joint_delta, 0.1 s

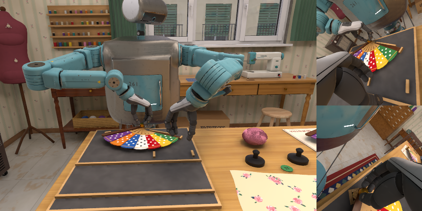R joints 91 32 -95 127 84 -51 -13, 312 -1 56, 1 -1 -100, -29 96 -1, 10, tips 16 34 124, 24 59 125, 7 60 125. L joints 96 24 -85 59 121 -97 -99, 539 140 105, 1 0 -100, 72 70 1, 42, tips 15 -18 124, 21 -75 125, 4 -75 125. Torso joints 226. Base. Camera 1112 49 385, -95 3 -30, 3 100 -1

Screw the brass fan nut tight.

R402520572582268410812490t501508498i499496499m500496499 L501500500501500500501501t500500500i500500500m500500500 B500500500
